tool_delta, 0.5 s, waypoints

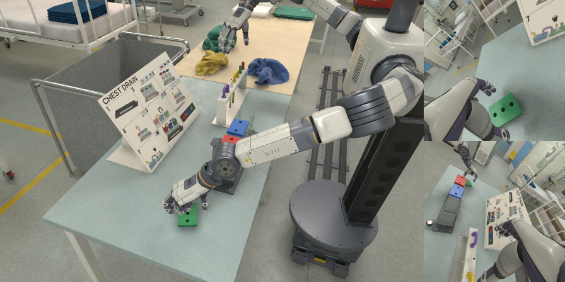R 100 423 1107, 0 100 0, -71 0 -70, 96, tips 15 -12 123, 21 106 124, 4 106 125, -13 107 122, -28 104 102. L -66 674 522, 1 100 0, 100 -1 5, 82, tips 15 2 124, 23 -96 126, 6 -95 125, -10 -40 66, -21 -39 60. Camera 724, 0 63 77, 100 0 0

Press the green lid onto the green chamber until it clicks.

R500500500t500500500 L502500518501500500486t500491500i500506500m500507500r500500500l499500500
